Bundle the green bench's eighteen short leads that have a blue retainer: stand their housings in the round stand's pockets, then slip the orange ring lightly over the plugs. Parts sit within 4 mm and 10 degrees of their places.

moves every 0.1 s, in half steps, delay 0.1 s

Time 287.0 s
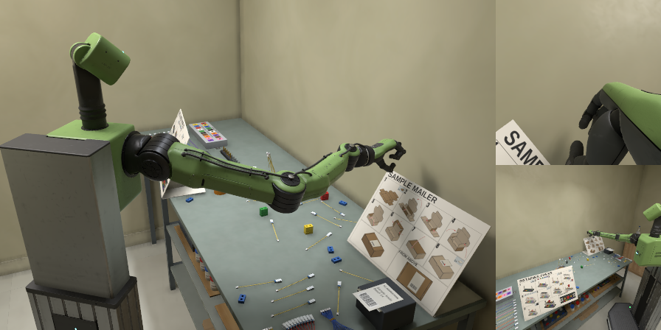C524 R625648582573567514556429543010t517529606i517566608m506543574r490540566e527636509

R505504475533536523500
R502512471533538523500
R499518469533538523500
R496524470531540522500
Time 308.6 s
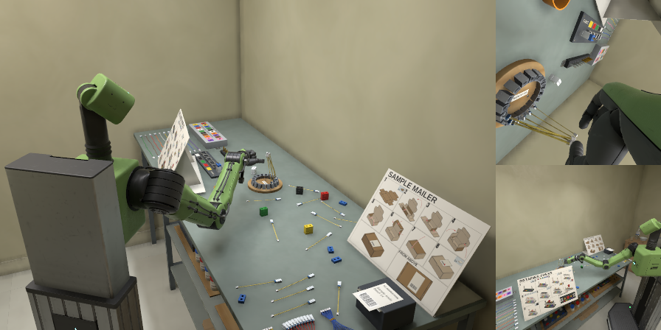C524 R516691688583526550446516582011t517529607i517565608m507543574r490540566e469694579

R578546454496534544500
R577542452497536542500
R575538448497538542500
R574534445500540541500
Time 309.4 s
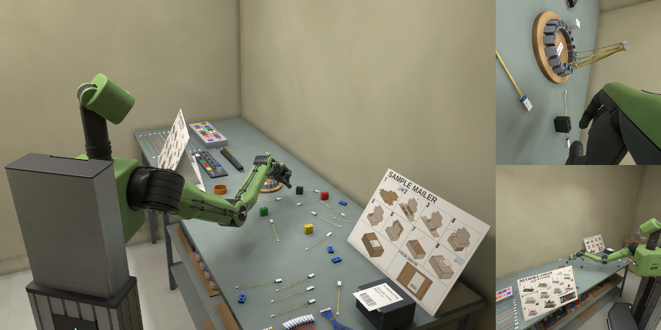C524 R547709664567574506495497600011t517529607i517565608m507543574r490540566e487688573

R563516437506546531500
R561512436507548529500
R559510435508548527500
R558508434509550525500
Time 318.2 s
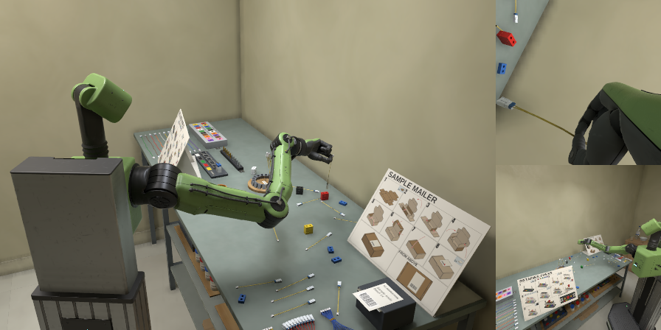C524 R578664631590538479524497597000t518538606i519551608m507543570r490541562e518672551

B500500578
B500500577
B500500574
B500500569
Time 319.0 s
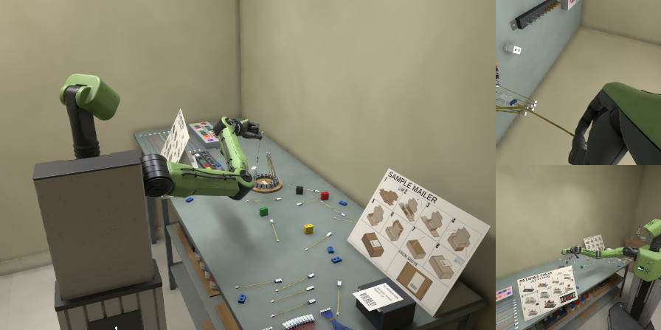C524 R514664693591538518482497598000t518538606i519551608m507543570r490541562e492672596

B501500517
R504500499
hold
hold
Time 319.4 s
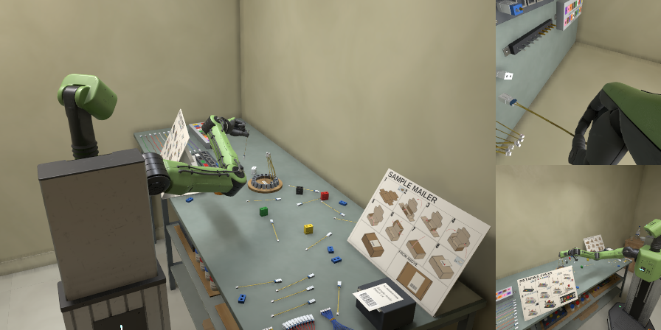C524 R503664700590538523477497597000t518538606i519551608m507543570r490541562e487671601

hold
hold
R510522492493500494500
R521544483486500486500
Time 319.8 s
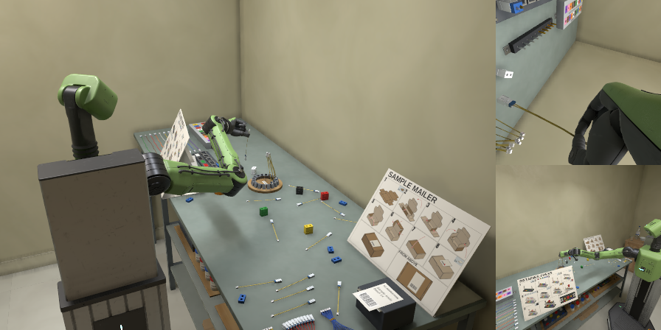C524 R504664699590538523477497597000t518538606i519551608m507543570r490541562e487671601

R533564475481500479500
R537570469479498478500
R533566468479498478500
R526550473481498484500
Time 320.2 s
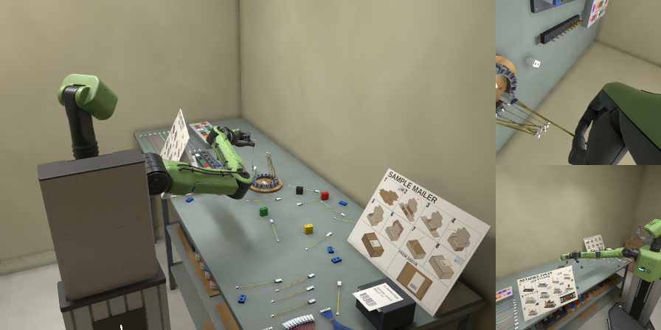C524 R510676694594528519477512597000t518538606i519551608m507543570r490541562e493671594

R516528485490500491500
hold
hold
hold
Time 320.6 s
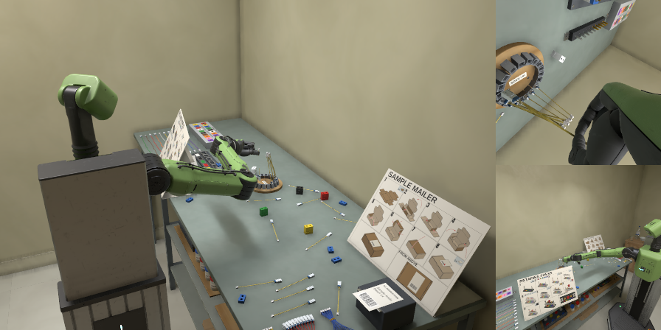C524 R514682690596522518478522595000t518538606i519551608m507543570r490541562e496670591

hold
hold
R497500499
R496500500
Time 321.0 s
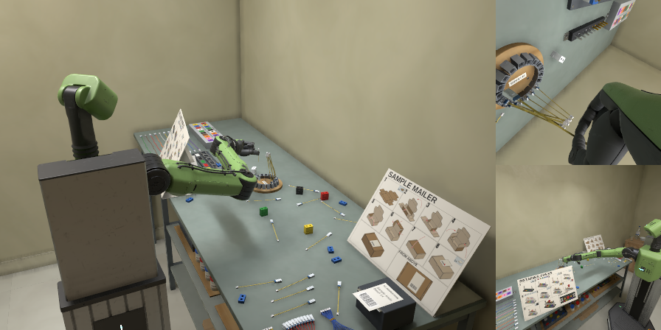C524 R514682690596522517478522595000t518538606i519551608m507543570r490541562e496670591

hold
hold
hold
R504502500499498496500
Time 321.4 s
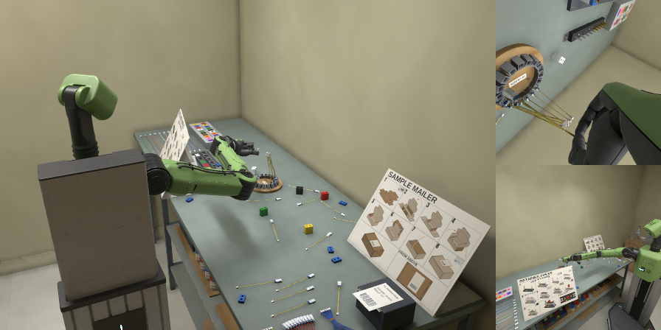C524 R514682690596523517477522595000t518538606i519551608m507543570r490541562e496670591

R511506502495496493500
R521510505494492489500
R524512508496492491500
R526514512498492494500
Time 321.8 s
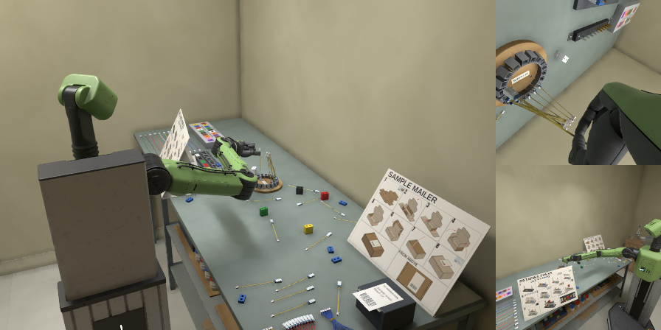C524 R516684691596519520476526594000t518538606i519551608m507543570r490541562e497670590

R524516512499494496500
R518514514500496500500
R514514514501498504500
R509512512502500506500
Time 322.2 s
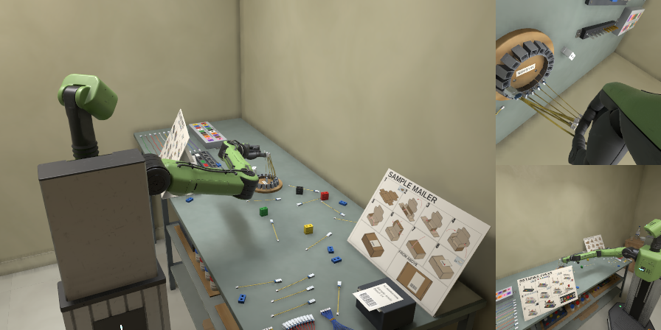C524 R521687694596517524472527592000t518538606i519551608m507543570r490541562e497669589

R505508509502500506500
R503504507
hold
hold
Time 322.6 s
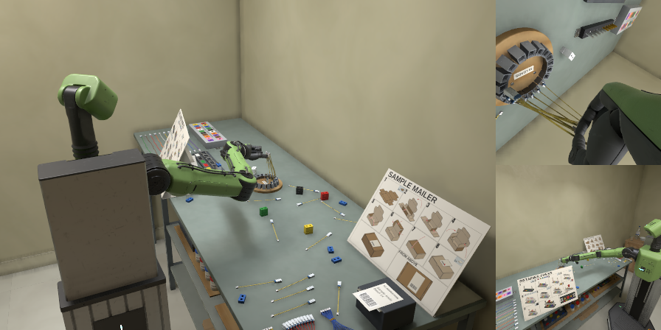C524 R523688696595519524471525592000t518538606i519551608m507543570r490541562e495671591

hold
R499500498502498499500
R500502496
R500502496503498501500
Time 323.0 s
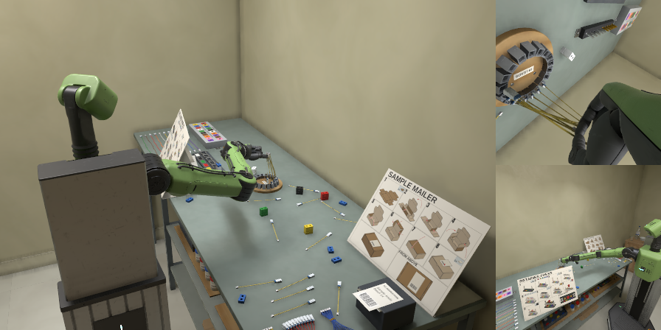C524 R523689696595520525471525592000t518538606i519551608m507543570r490541562e496671590

R499502498
R499504498
R499506498
R502506499
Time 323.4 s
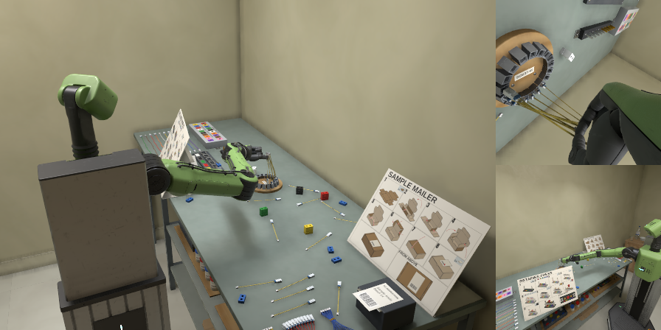C524 R523690695595520526470523592000t518538606i519551608m507543570r490541562e497670589

R500506500
R498510507499500503500
R496512517498500505500
R494514517498500505500
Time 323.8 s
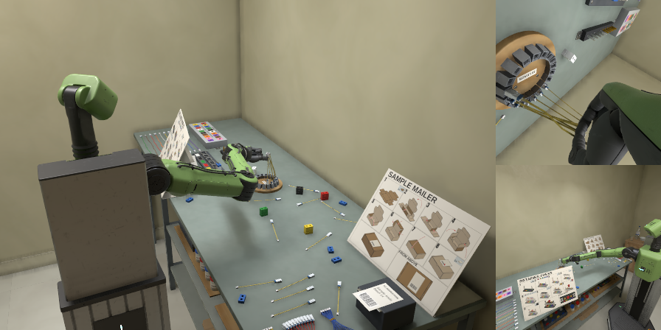C524 R523691696594521526469524592000t518538606i519551608m507543570r490541562e496671590

R493512511497500503500
R493508505
R494504502
R496504501
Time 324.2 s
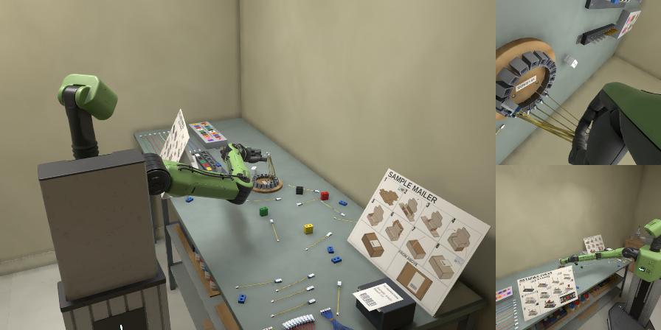C524 R522694698594524526469524592000t518538606i519551608m507543570r490541562e492675592

R496502501500500500500
hold
R498500501500500500500
hold
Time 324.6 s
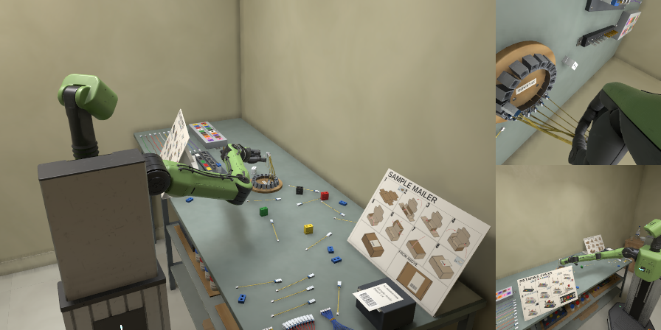C524 R521694699594524526468525592000t518538606i519551608m507543570r490541562e492676593

hold
R501496497
R504492494502500499500
R507490491503500497500
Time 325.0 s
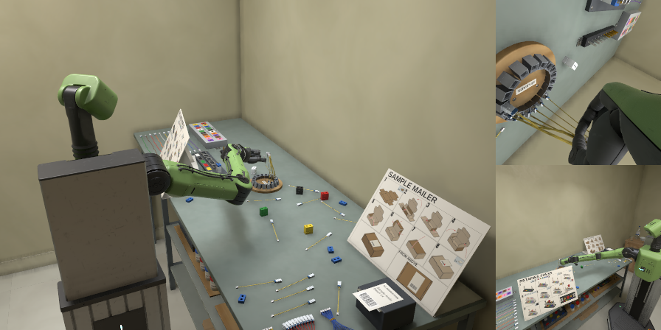C524 R521694699594524526468525592000t518538606i519551608m507543570r490541562e492676592

R508488488503500497500
R508482486502500495500
R504480488502500495500
R501482491
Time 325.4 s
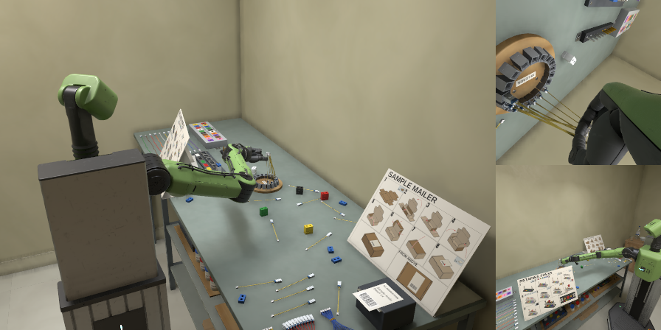C524 R523692697594522526469523592000t518538606i519551608m507543570r490541562e495672590

R499488496501500497500
R498492501
R498496501
R498498501
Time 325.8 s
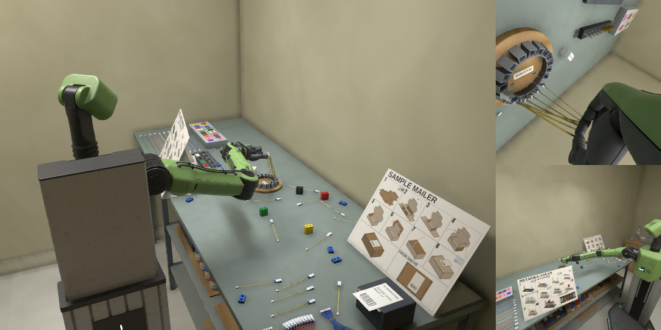C524 R523689695595519527469523592000t518538606i519551608m507543570r490541562e497670589

hold
hold
R500500500
hold
hold
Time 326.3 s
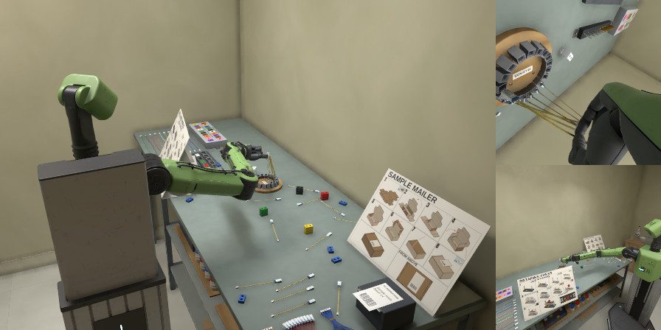C524 R523688696595519526469523592000t518538606i519551608m507543570r490541562e497670589

R499502503500498500500
R497504503500496500500
R497506503502494499500
R497504503502494499500
R498504501
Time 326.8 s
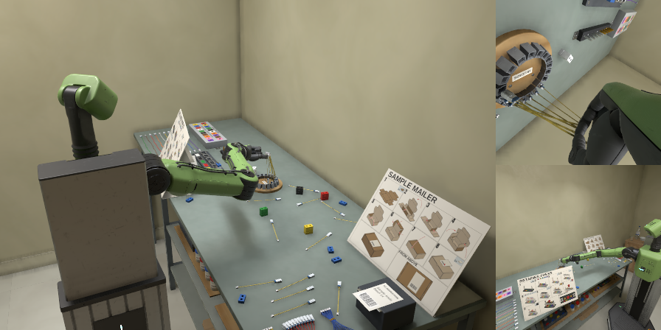C524 R522689696594519529467523592000t518538606i519551608m507543570r490541562e497670589

R500506500498500501500
R500508500
R500510500
R500510504499500503500
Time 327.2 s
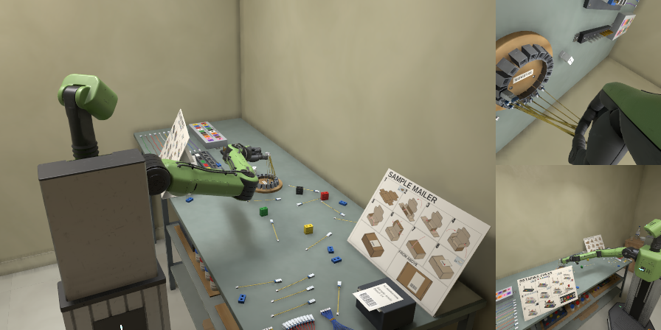C524 R522690696593519530466523591000t518538606i519551608m507543570r490541562e497670589

R496512512500500504500
R494512513497500503500
R495512510
R495506504
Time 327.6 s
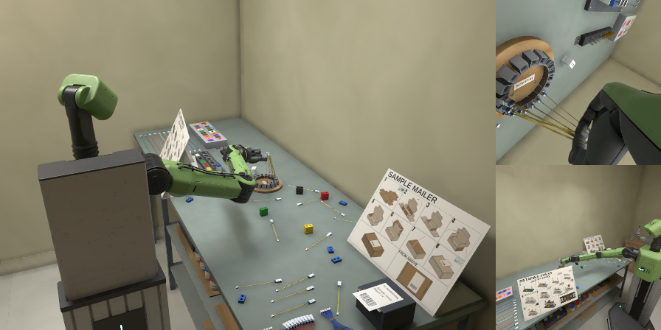C524 R522693698593521530466524591000t518538606i519551608m507543570r490541562e494674590

R496502501
R497502499500500500500
hold
hold
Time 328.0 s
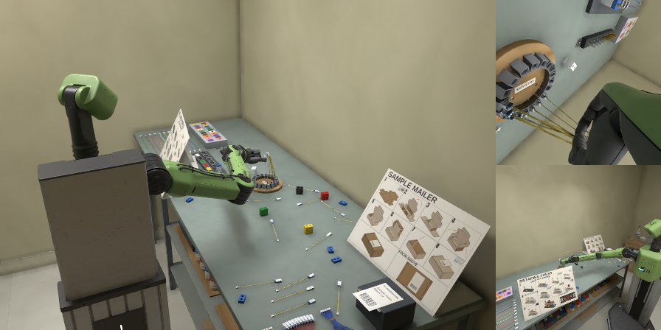C524 R521694699593522530465524591000t518538606i519551608m507543570r490541562e493675591

hold
Rt500501500
Ri500499500
Rt500499500i500501500
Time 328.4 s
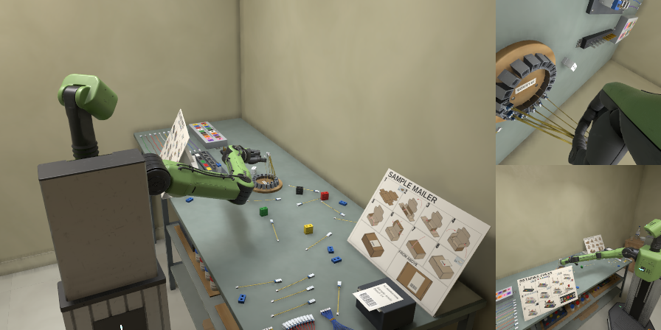C524 R521695699593522530465524591000t518538606i519551608m507543570r490541562e493675591

Rt500497500i500502500
Rt500496500i499504500
Rt500491501i498512500m500500502r500500501
Rt500492500i498513500r500499503
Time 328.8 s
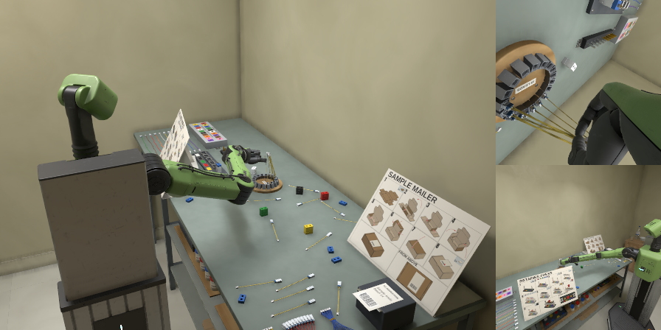C524 R521695699593522530465524591000t518536606i519553608m507543570r490541562e493675591

Rt500495500i499510500
Rm499500502
Rm499500502r500500501
Rr500500501
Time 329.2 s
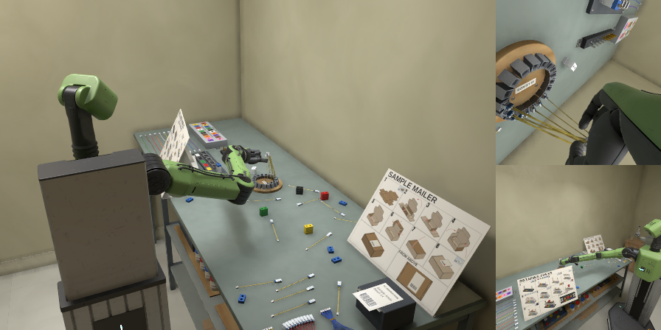C524 R521695699593522530465524591010t517529606i518565608m506543573r490540565e493675591

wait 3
R496500500
R485500495
R473500491498498501500
R469500491
